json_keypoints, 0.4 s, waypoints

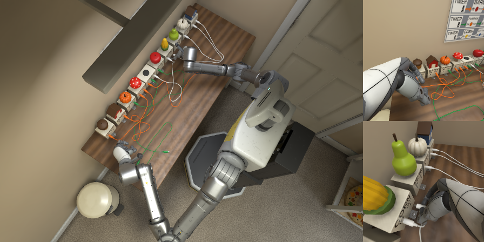R 656 -314 32, 50 30 -81, 0 -94 -34, 0, tips 18 39 121, 19 61 123, 7 49 67, -12 47 60. L 520 337 202, 0 -54 -84, -100 0 0, 5, tips 17 -36 122, 18 -66 124, 7 -47 80, -11 -44 72. Base. Camera 220 455 1513, 11 -27 -96, -84 -54 6
{"right": {"points": [595.7, -350.3, 129.7, 656.0, -305.1, 35.8, 656.0, -323.9, 28.9], "thumb": [17.9, 39.4, 121.5], "index": [19.4, 61.1, 123.2], "middle": [7.1, 49.5, 66.9], "ring": [-11.6, 47.1, 59.5]}, "left": {"points": [519.3, 402.3, 302.6, 507.1, 336.9, 202.0, 531.9, 337.0, 202.0], "thumb": [17.2, -35.7, 122.0], "index": [18.2, -66.4, 124.0], "middle": [6.7, -46.8, 79.7], "ring": [-10.7, -43.7, 71.5]}, "base": [0.0, 0.0, 0.000]}

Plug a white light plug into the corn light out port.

{"right": {"points": [599.3, -347.6, 128.5, 661.8, -304.3, 35.1, 661.2, -323.0, 28.2], "thumb": [18.9, 48.8, 117.7], "index": [20.9, 52.5, 119.0], "middle": [7.1, 49.1, 67.1], "ring": [-11.6, 47.1, 59.4]}, "left": {"points": [519.4, 402.1, 302.7, 507.4, 336.8, 202.0, 531.8, 336.9, 202.0], "thumb": [17.6, -35.6, 122.0], "index": [18.5, -65.7, 123.9], "middle": [6.5, -47.1, 80.1], "ring": [-10.7, -43.7, 71.2]}}
